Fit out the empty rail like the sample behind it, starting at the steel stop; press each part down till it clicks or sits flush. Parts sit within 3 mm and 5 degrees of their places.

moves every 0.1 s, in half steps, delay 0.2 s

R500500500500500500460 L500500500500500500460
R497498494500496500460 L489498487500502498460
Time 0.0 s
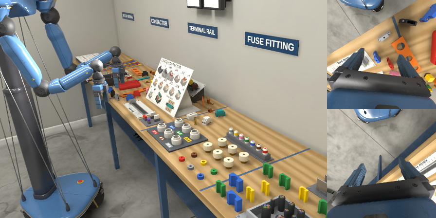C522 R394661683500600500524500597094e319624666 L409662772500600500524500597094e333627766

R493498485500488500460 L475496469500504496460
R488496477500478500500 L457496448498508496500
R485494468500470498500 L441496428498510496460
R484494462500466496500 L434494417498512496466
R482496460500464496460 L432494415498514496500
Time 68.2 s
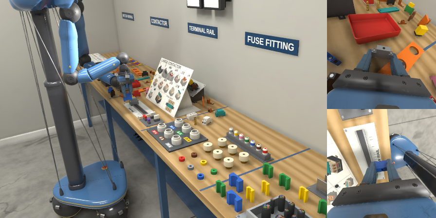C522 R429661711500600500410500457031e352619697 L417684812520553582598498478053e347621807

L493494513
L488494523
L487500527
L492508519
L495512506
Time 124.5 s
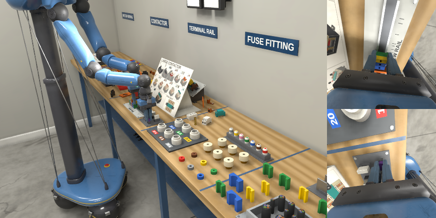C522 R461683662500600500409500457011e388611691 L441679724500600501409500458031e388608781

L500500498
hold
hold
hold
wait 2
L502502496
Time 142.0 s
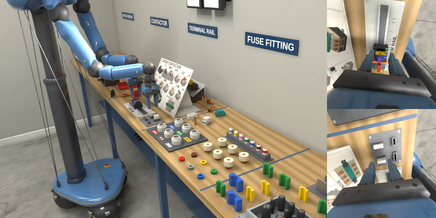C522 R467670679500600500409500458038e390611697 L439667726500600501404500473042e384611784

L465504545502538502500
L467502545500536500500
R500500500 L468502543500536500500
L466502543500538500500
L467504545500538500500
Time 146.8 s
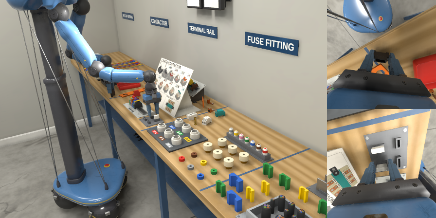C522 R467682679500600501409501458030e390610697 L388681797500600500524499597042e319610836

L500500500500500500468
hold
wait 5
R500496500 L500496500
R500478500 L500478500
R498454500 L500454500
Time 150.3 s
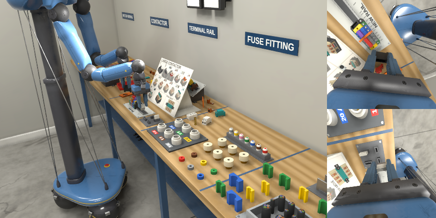C522 R454663666500600501409501458029e380614695 L426658744500600500405500532032e371618799

L533498455498464500500
L531498455498464500500
L531498455500464500500
L531498455500462498500
L530496457500462498500
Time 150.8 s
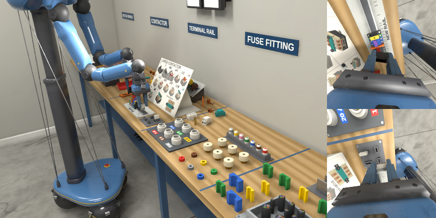C522 R454663666500600501409501458029e380614695 L436658730500600500400500493032e381614788

L533498455498464500500
L530504457498466500500
L526526462500470500500
L521548470500476500500
L512556483498486498500
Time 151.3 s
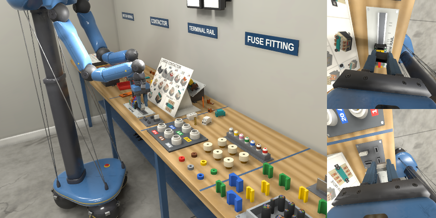C522 R454663666500600501409501458029e380614695 L444662718500600501408500462032e390606778

L502550496
L500528502
L500508502500500500500
hold
hold
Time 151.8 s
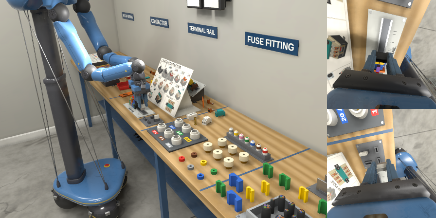C522 R454663666500600501409501458029e380614695 L445671717500600500409500458032e391605776

hold
hold
hold
L495518506
L495534512502502502500
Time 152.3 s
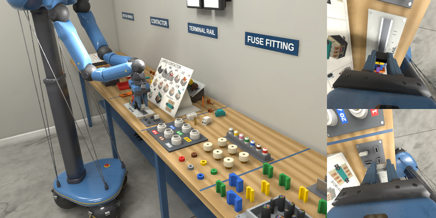C522 R454663666500600501409501458029e380614695 L445671717500600500409500458032e391605776

L495536510
L498530504
L500526502
L500520500
L500522500
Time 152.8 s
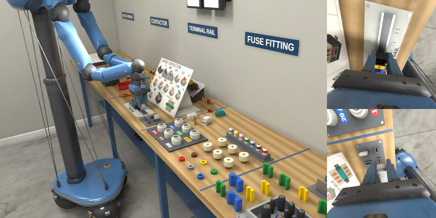C522 R454662666500600501409501458029e380614695 L444679719499600501409500459032e391605776

L500526500
L500516500
R504504496 L500504500
L500500500
hold
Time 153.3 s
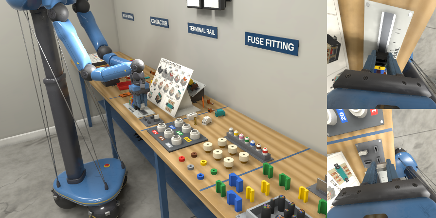C522 R454663666500600501409501458029e380615695 L444679719499600501409500459032e391605776

hold
L498498500
hold
hold
hold
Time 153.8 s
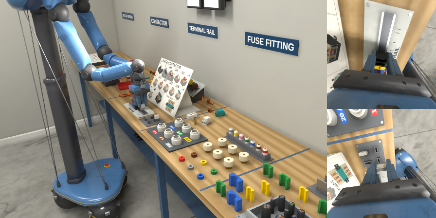C522 R454663666500600501409501458029e380615695 L444679719499600501409500459032e391605776

L498498502500500500510
hold
hold
hold
hold
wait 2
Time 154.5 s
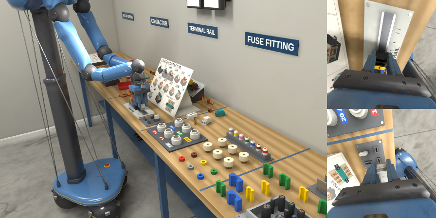C522 R454663666500600501409501458029e380615695 L444679719499600501409500459034e391605777

L500500500
hold
hold
hold
hold
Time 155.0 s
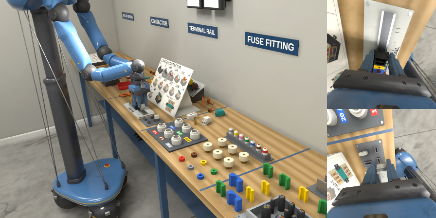C522 R454663666500600501409501458029e380615695 L444679719499600501409500459042e391605777

L500498500
L500482498
L502462498
R496498516 L492448517
R493498535 L478444544
R486496561 L463462571
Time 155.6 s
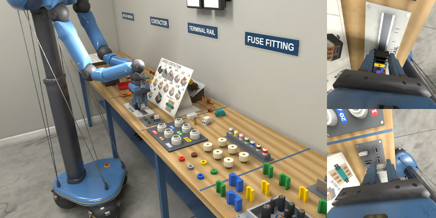C522 R454663667500600501409501458029e380615695 L443672720500600501409500459042e390607778

R482496583 L455486588
R479496590 L452500596500500500500
R479496592 L452504596
R481496593 L453504594
R481496591500500502500 L455504592500500500500
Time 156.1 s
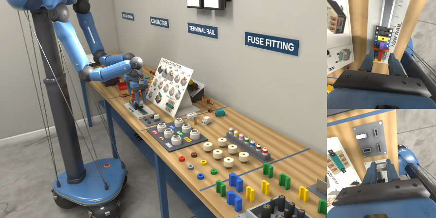C522 R450662686501600500409501458029e372618703 L433667740500600500409500459042e374617797

R481496591 L455504590
R481498591 L455502588
R481506587 L463502575
R482520581 L473502554
R489532553 L485502529
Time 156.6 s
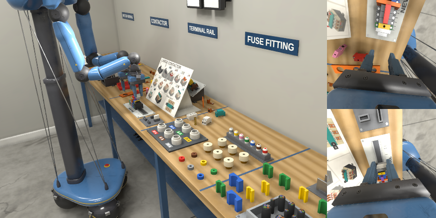C522 R444662714500600499409500458029e366619708 L420668767500600500409500459042e356621814

R496536520 L495500508
R500526500
R500510496
hold
hold
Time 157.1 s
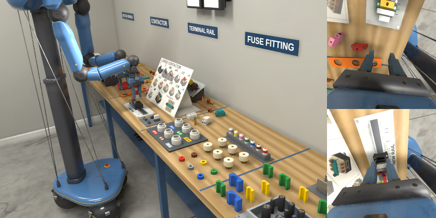C522 R442668721500600500409500458029e364619709 L418668771500600500409500459042e353621817

hold
hold
R500500500
hold
hold
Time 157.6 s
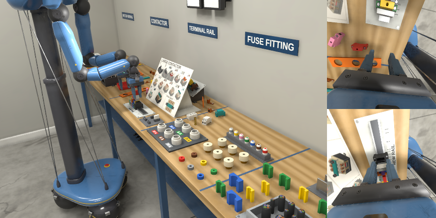C522 R442668721500600500409500458029e364620709 L418668771500600500409500459042e353621817

hold
hold
R502502502
R502508502502500500500
R502510502
